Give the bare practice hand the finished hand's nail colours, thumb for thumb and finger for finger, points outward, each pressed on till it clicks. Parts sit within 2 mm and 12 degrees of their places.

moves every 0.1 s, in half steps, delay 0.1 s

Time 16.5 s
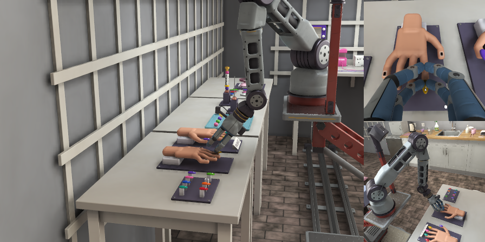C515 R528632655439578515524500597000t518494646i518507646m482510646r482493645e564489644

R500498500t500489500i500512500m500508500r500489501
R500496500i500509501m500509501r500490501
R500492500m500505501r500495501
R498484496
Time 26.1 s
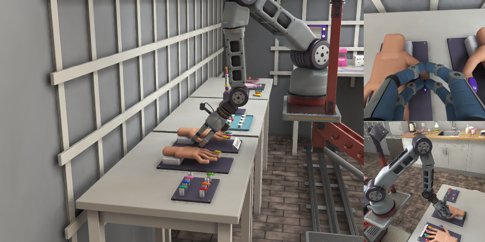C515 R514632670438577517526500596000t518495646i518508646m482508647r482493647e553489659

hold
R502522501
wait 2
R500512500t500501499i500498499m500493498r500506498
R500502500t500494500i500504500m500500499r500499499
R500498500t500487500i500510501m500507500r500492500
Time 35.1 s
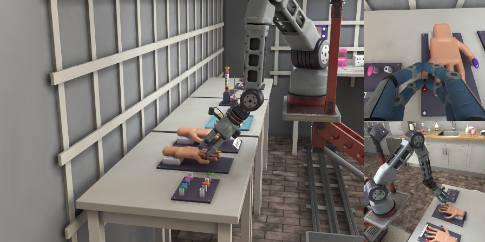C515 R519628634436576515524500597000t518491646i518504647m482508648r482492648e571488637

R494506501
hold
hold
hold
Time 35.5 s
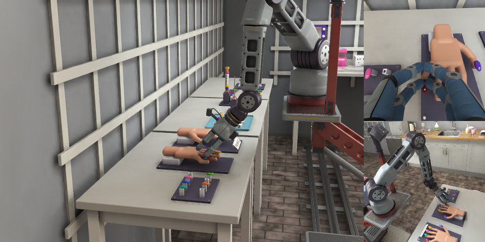C515 R518629634436576515524500597000t518491646i518504647m482508648r482492648e570489637

R502502501
R502504501
R502506501
R500508500
R500510500
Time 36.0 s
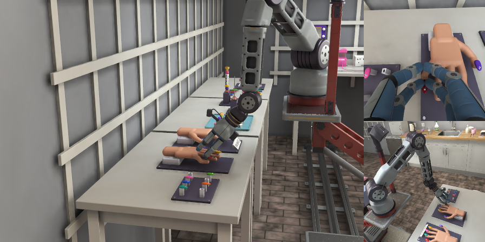C515 R518630634436575515524501597000t518491646i518504647m482508648r482492648e570489637

R500512500
R502514501
R502516501
R502516501
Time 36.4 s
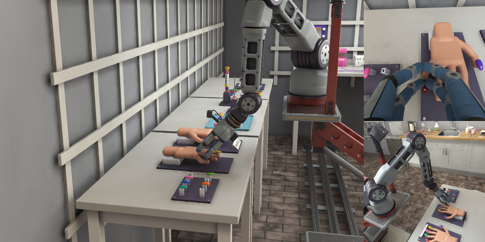C515 R518631634436575515524501597000t518491646i518504647m482508647r482492647e569490636

Ri500497498
hold
hold
R500516500
R500518500
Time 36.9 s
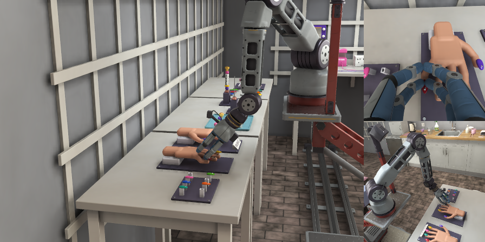C515 R518631634436575515524501597000t518491646i518504646m482508647r482492647e569491636

R500520500
R499520502i500496498
R501520503
R501522503
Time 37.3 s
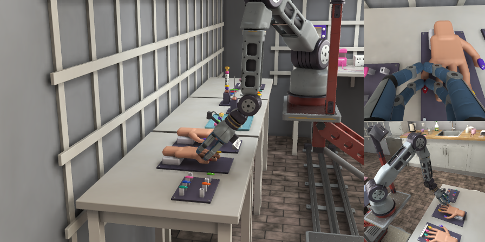C515 R518632634436575515524501597000t518491646i518504646m482508647r482493647e569492636

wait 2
R500510500t500501499i500498499m500493498r500506498
R500500500t500495500i500506500m500500499r500499499
R500498500t500490500i500514500m500507499r500492499
R500496500t500489501i500515501m500510500r500490500
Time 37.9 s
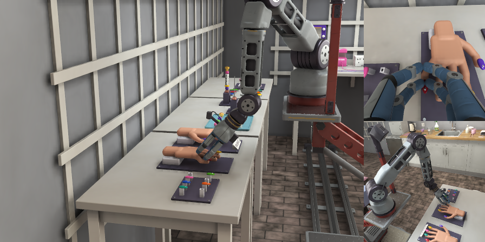C515 R518632634437576515524500597000t518490646i518505646m482508647r482492647e569491636

R500494500t500493500m500510500r500490500
R498492499t500498500m500505500r500495500
R497484493i500501500r500498500
R494476484t500501500
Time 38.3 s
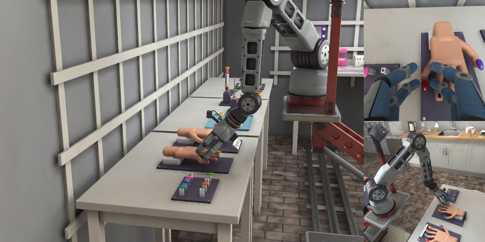C515 R518631634436576515524500597024t518480646i518519647m482518646r482483646e569490636

R487476465
R478482444
R467488420i500499500
R461496404t500501500
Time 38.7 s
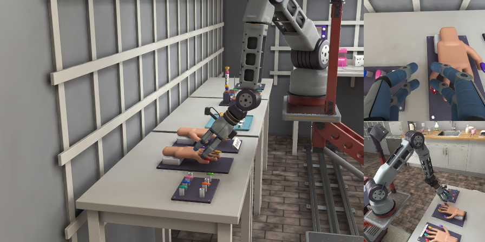C515 R515626627436576515524500597023t518481646i518519647m482518646r482482646e572488636

R458500397
R458500397
R457500396
R458500397
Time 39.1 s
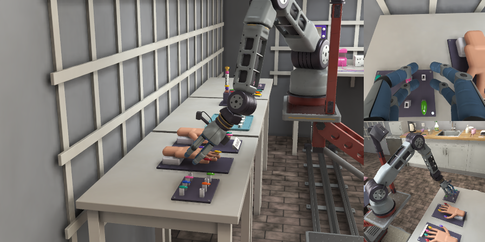C515 R507626607437576516524500597021t518482646i518519647m482518646r482482646e573494630

R460502401
R462506409
R471518428
R481526449
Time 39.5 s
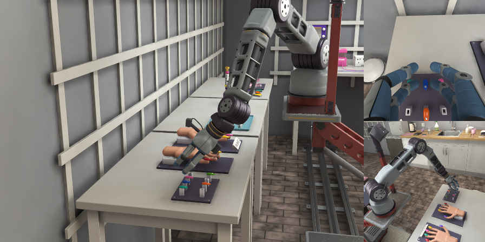C515 R498626586437576516524500597021t518482646i518519647m482518646r482482646e573504623

R487526472
R493520488
R499510497500500500500
R500504500
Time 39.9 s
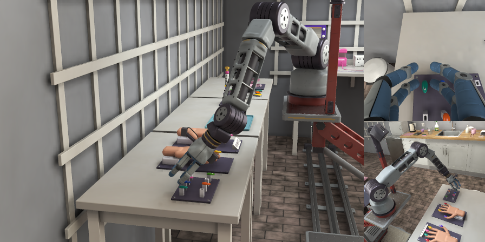C515 R495631579437576516524500597021t518482646i518519647m482518646r482482646e572513619

hold
hold
R502508501t500501500i500498500m500499500r500501500
R500514500t500501500i500498499
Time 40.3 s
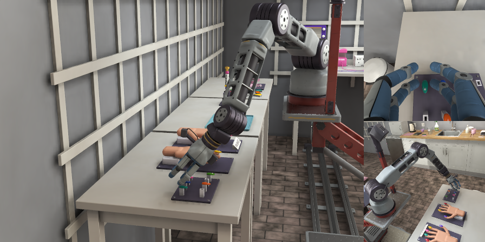C515 R495632579437576516524500597021t518482646i518518647m482518646r482482646e572513619

R500516500t500507498i500487496m500488496r500512496
R500512500t500500501i500498500m500499500r500501500
R500508500t500501500i500498500m500498500r500503500
R500506500t500510496i500488495m500487495r500513495
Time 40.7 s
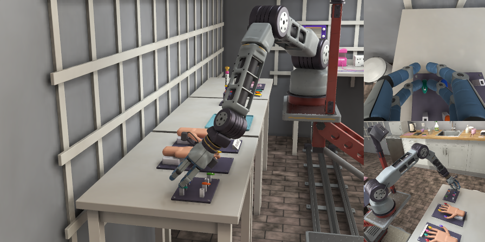C515 R495635579437576516524500597011t518485646i518512645m482513645r482487645e571515618

R500504500t500501500i500502501m500502501r500498501
Ri500505502
Rt500494503m500507503r500493503
Rm500503501r500496501
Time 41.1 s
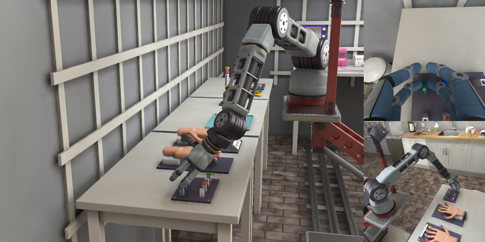C515 R495635579437576516524500597010t518487646i518513646m482514646r482487646e571516618

Rr500499500
Rt500502500i500498500m500498500r500502500
Rt500506500i500495500m500495500r500505500
Ri500495500
Rt500505500i500495500m500495500r500505500
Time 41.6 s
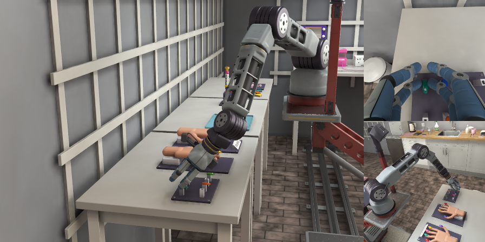C515 R495635579437576516524500597008t518489647i518512647m482513647r482487647e571516618

Rt500505500i500495500m500495500r500505500
Rt500505500i500495500m500499500r500501500
Rt500501499i500498499m500496498r500504498
Rt500504497i500493496m500491496r500509496
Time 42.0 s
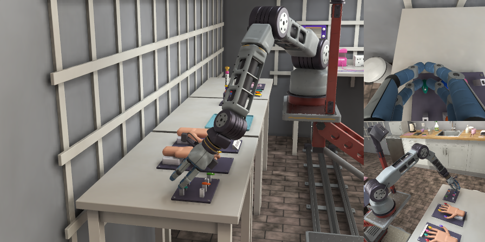C515 R495635579437576516524500597000t518493647i518507647m482510647r482490647e571516618

Rt500502498i500496497m500494497r500506497
hold
Ri500497499m500495498r500505498
R500500500
R500496500
R500492500
R500486500
R500480500
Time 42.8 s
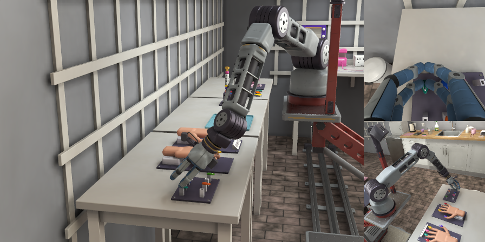C515 R495634579437576516524500597000t518494646i518507646m482508646r482492646e571515618

R502468504
R507462512
R518462534
R531468554
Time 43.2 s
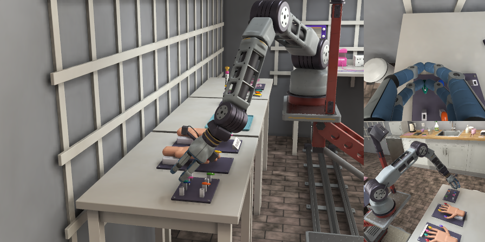C515 R496629580437576516524500597000t518494646i518507646m482508646r482492646e572510620

R542480574
R548492586
R551500592
R552500591
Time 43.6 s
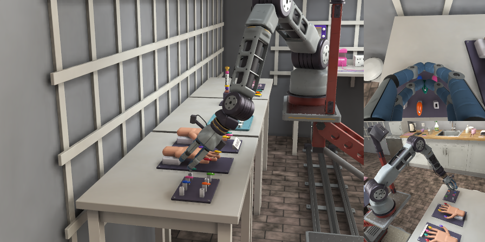C515 R504624594436576515524500597000t518494646i518507646m482508646r482492646e575498626

R552500591
R552500591
R551500592
R551500592
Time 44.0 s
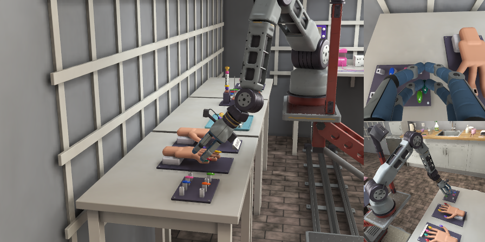C515 R515624613436576515524500597000t518494646i518507646m482508646r482492646e577489631

R549500588
R546504582
R539508567
R530512552
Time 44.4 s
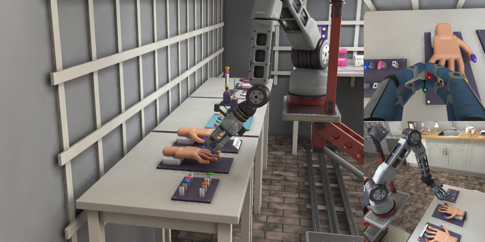C515 R526624631436576515524500597000t518494646i518507646m482508646r482492646e577484636

R518516531
R507516514
hold
R500502500
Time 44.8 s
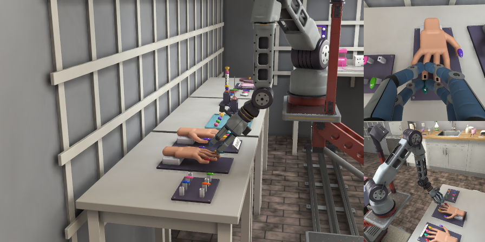C515 R530627639437576516524500597000t518494646i518507646m482508646r482492646e575486636

hold
hold
R491502503500508500500
R482502505500516500500
R479504505
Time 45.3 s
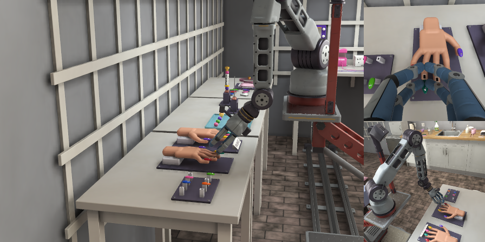C515 R529628639437576517526500597000t518494646i518507646m482508646r482492646e575486635

R482506505500504500500
R488508504
R494506501
R498502499
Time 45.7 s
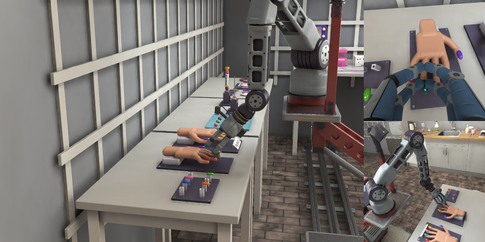C515 R526629640438576520531500595000t518494646i518507646m482508646r482492646e573487636

hold
hold
R500502500
R500504500
R500506500
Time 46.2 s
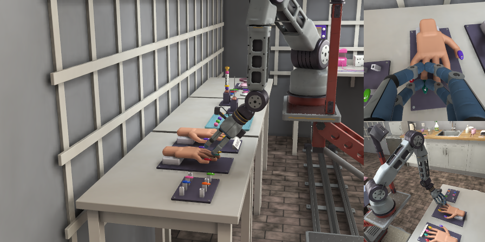C515 R525629640438576520531500595000t518494646i518507646m482508646r482492646e572488636

R500508500
R500510500
R500510500
R500512500
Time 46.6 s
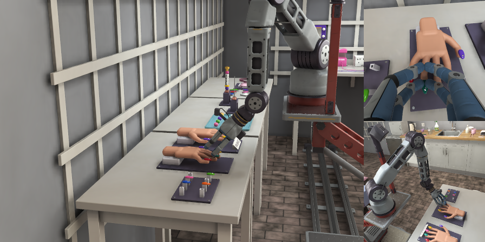C515 R525630640438576520531500595000t518494646i518507646m482508646r482492646e572489635

R502514501
hold
hold
hold
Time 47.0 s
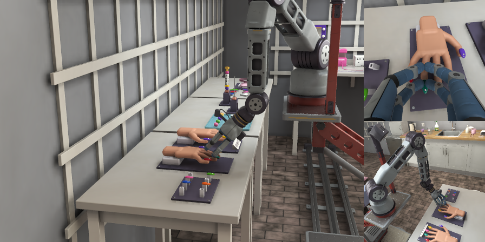C515 R526631640438576520531500595000t518494646i518507646m482509646r482492646e571490635

R499512502
R499514502
R497518501
R496518502
R499518502
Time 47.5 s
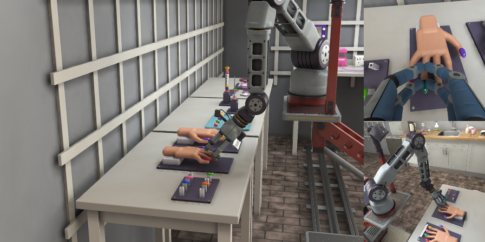C515 R526632640438576520531500595000t518494646i518507646m482509646r482492645e571490635

R502518501
hold
hold
R502508501t500501500i500498499m500496500r500502500
R500500500t500496500i500503500m500501501r500497501
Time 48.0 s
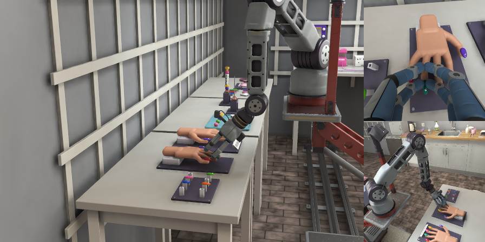C515 R525632640438576520531500595000t518494646i518507646m482509645r482492645e571491634

R500498500t500490500i500509500m500507501r500492501
R500498500t500489500i500511500m500509500r500490501
R500496500i500508501m500509501
R500492500
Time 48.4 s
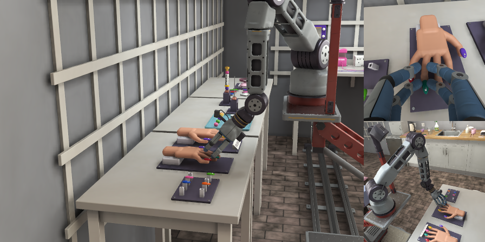C515 R525632640438576520531500595013t518485646i518514646m482514646r482486646e571490635

R496482495m500502500
R492476487500498500500i500501500
R481476471500496500500
R469480450
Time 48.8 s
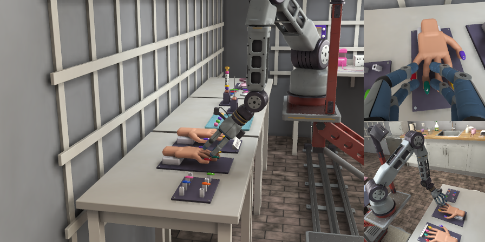C515 R525629639438576520531500595020t518482646i518517647m482518646r482482647e572488636

R455488427498498499500
R445496413499496497500
R441500405
R441500405500496500500
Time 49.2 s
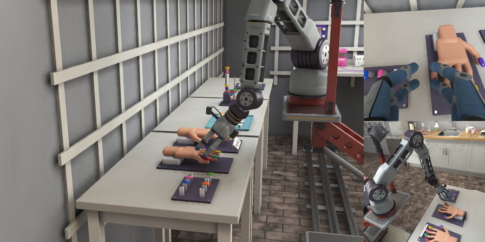C515 R518626627438576518529500596020t518482646i518518647m482518646r482482647e573488635

R444502407498496499500
R448506417498496499500
R458516433
R471526454500496500500
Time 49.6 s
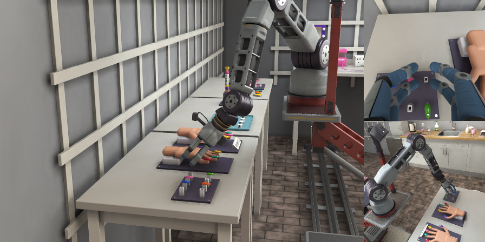C515 R505626608439577517527500596020t518482646i518518647m482518646r482482647e572495630

R483526474
R492520490499496502500
R499512497
hold
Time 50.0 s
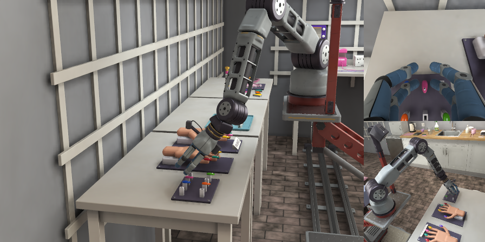C515 R500631599438577516524500597021t518482646i518518647m482518646r482482647e570502627

R500500500
hold
Rt500501500i500498500m500499500r500502500
R500504500t500500501i500499500r500501500
R502510501t500507498i500488496m500489497r500512496
